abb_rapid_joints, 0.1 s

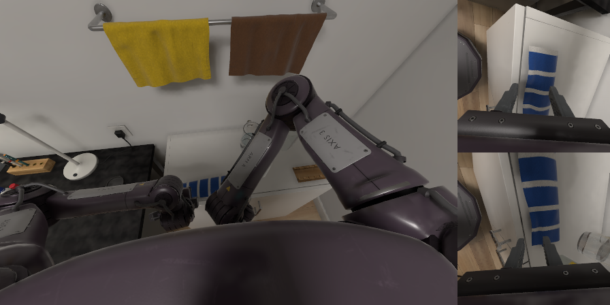R joints 88 -7 -133 122 -78 -48 139, 312 -46 415, 53 0 -85, 85 -3 53, 32. L joints 50 43 -94 129 -79 -73 84, 321 131 417, 50 3 -87, 87 6 50, 55. Torso joints 792. Base. Camera 124 -6 1040, 54 -6 -84, -11 -99 0
T_ROB_R: MoveAbsJ [88.3,-6.8,-132.5,122.3,-78.0,-47.8,138.7], vmax, fine, tool0;
T_ROB_R: g_MoveTo 32.3;
T_ROB_L: MoveAbsJ [49.5,43.5,-94.0,129.3,-78.9,-72.7,84.3], vmax, fine, tool0;
T_ROB_L: g_MoveTo 54.9;
Set_torso [791.8];
Set_base [0.0,0.0,0.0];

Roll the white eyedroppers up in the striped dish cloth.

T_ROB_R: MoveAbsJ [91.9,-2.1,-130.9,126.3,-74.3,-45.0,135.1], vmax, fine, tool0;
T_ROB_L: MoveAbsJ [59.1,39.3,-98.7,128.0,-83.9,-62.1,93.7], vmax, fine, tool0;
Set_torso [790.8];
Set_base [-0.1,0.0,0.0];
